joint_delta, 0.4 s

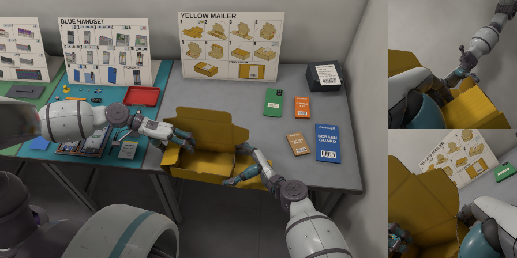R joints 17 56 -23 103 133 -30 -13, 564 -223 39, -7 94 -33, 100 7 0, 119, tips 21 -19 148, 30 129 151, 6 129 154. L joints 71 47 -79 106 120 -28 -69, 565 -37 57, 3 -51 -86, -5 86 -51, 84, tips 22 -5 154, 30 -109 155, 6 -109 154. Torso joints 497. Base. Camera 22 -358 986, 55 25 -79, 29 -95 -10

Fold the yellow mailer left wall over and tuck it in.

R503504497502498501505494t499522504i500478504m499482500 L332486678458694415253479t500481499i500513499m500507500 T499 B500500500
